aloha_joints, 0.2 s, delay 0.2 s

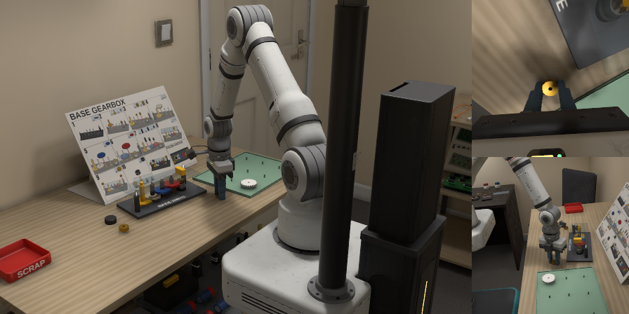R joints 27 44 110 0 27 -85, 509 -226 775, 0 0 -100, 86 -51 0, 25. Torso joints 480. Base. Camera -466 941 1511, 57 -73 -37, -79 -61 0
[0.465, 0.765, 1.914, -0.009, 0.466, -1.489, 0.23, 0.480, 0.000, 0.000, 0.000]

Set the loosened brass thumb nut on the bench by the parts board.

[0.466, 0.759, 1.916, -0.009, 0.470, -1.489, 0.32, 0.480, 0.000, 0.000, 0.000]
